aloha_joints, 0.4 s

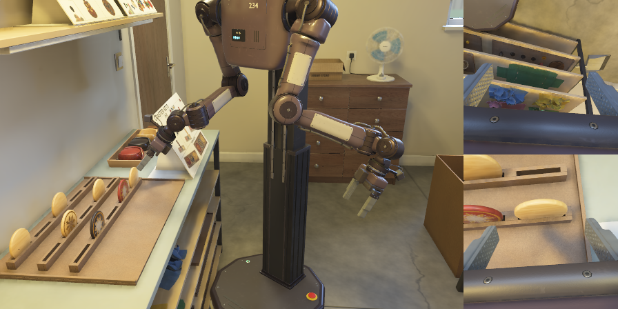R joints -19 -6 -15 100 64 -38 3, 391 -282 126, 39 -51 -76, -79 -61 0, 102. L joints 25 -7 137 94 -50 -103 -123, 86 412 69, 35 -29 -89, 64 77 0, 110. Torso joints 944. Base. Camera 1165 912 696, -67 -64 -37, -69 73 -2
[0.442, -0.117, 2.387, 1.643, -0.868, -1.802, -2.150, 1.00, -0.336, -0.098, -0.263, 1.747, 1.108, -0.656, 0.048, 0.93, 0.944, 0.000, 0.000, 0.000]

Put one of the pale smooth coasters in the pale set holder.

[0.442, -0.118, 2.386, 1.644, -0.868, -1.801, -2.149, 1.00, -0.289, -0.081, -0.199, 1.610, 0.977, -0.637, 0.172, 0.93, 0.944, 0.000, 0.000, 0.000]
